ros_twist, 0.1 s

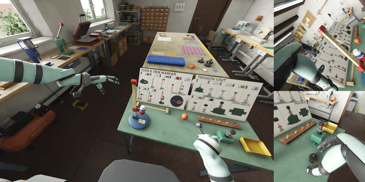R 351 -344 109, 55 0 -84, 1 -100 0, 48, tips 13 9 104, 17 70 105, 3 70 106. L 450 212 326, 24 -38 -89, -47 76 -45, 81, tips 13 10 103, 18 -89 104, 3 -89 105. Base. Camera 98 12 666, 71 11 -69, 14 -99 -1

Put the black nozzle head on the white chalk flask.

right_twist: {linear: {x: -0.041, y: -0.111, z: -0.084}, angular: {x: -0.01, y: 0.00, z: -0.51}}
right_gripper: {position: 0.048}
right_thumb: {thumb_x: 0.000, thumb_y: 0.000, thumb_z: 0.000}
right_index: {index_x: 0.000, index_y: 0.000, index_z: 0.000}
right_middle: {middle_x: 0.000, middle_y: 0.000, middle_z: 0.000}
left_twist: {linear: {x: 0.000, y: 0.000, z: 0.000}, angular: {x: 0.00, y: 0.00, z: 0.00}}
left_gripper: {position: 0.081}
left_thumb: {thumb_x: 0.000, thumb_y: 0.000, thumb_z: 0.000}
left_index: {index_x: 0.000, index_y: 0.000, index_z: 0.000}
left_middle: {middle_x: 0.000, middle_y: 0.000, middle_z: 0.000}
cmd_vel: {linear: {x: 0.000, y: 0.000}, angular: {z: 0.00}}
